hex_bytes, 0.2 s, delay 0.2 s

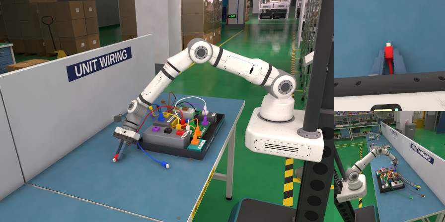R -236 620 1058, -38 76 -53, -81 0 59, 14. Base. Camera 636, -1 37 93, 100 4 0

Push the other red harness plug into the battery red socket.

8DC7A6687878779754FFF800800800
